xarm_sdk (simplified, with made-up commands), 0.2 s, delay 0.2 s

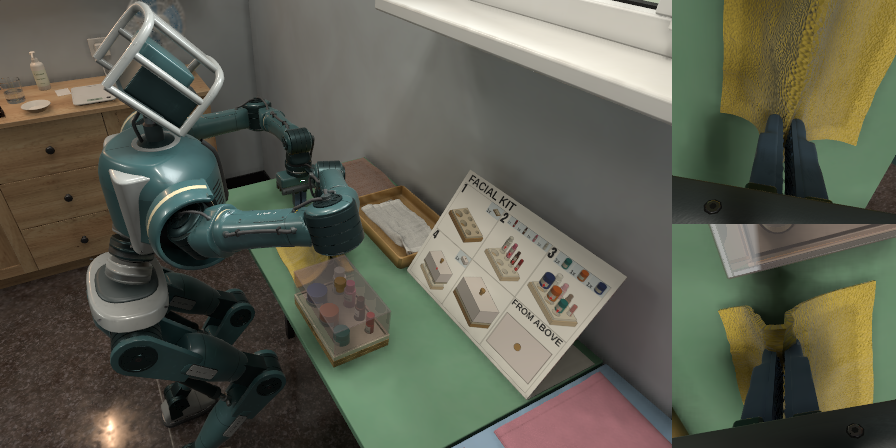R 352 -189 83, -1 1 -100, -100 -1 1, 4. L 357 0 81, -1 1 -100, -100 0 1, 4. Base. Camera -47 -1016 823, 37 72 -59, 89 -45 1
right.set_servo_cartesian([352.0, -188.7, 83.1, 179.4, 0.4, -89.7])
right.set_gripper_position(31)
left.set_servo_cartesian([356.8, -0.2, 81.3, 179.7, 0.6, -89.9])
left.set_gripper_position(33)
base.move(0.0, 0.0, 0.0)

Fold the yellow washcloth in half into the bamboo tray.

right.set_servo_cartesian([356.2, -188.6, 123.4, 179.4, 0.3, -89.7])
right.set_gripper_position(19)
left.set_servo_cartesian([359.0, -0.5, 121.7, 179.7, 0.7, -89.8])
left.set_gripper_position(20)
base.move(0.0, -0.1, 0.0)
